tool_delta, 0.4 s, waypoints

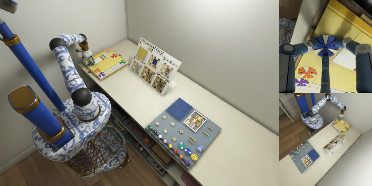R -457 949 1093, 0 100 1, 73 -1 69, 43, tips 0 -28 146, 26 15 146, -26 15 146. Base. Camera 983, 0 79 62, 100 0 0

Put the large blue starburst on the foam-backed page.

R500500499500500500521t500488500i508505500m491505501 B500500500
